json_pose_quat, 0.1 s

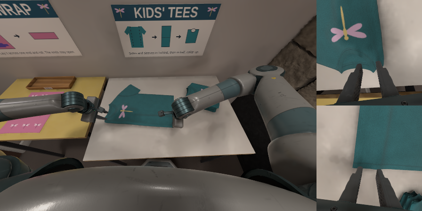R 425 -80 68, 28 -1 -96, 96 -1 28, 32. L 431 365 68, 28 0 -96, -96 1 -28, 32. Base. Head 3 56. Camera 125 6 668, 56 3 -83, 5 -100 0
{"right": {"position": [0.425, -0.080, 0.068], "rotation": [0.101, 0.705, 0.696, 0.097], "gripper": 0.032}, "left": {"position": [0.431, 0.365, 0.068], "rotation": [0.099, -0.696, 0.704, -0.098], "gripper": 0.032}, "base": [0.000, 0.000, 0.000], "head": [0.052, 0.978]}

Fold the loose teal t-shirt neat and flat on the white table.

{"right": {"position": [0.467, -0.078, 0.081], "rotation": [0.057, 0.710, 0.700, 0.059], "gripper": 0.036}, "left": {"position": [0.472, 0.364, 0.082], "rotation": [0.062, -0.700, 0.709, -0.060], "gripper": 0.036}}
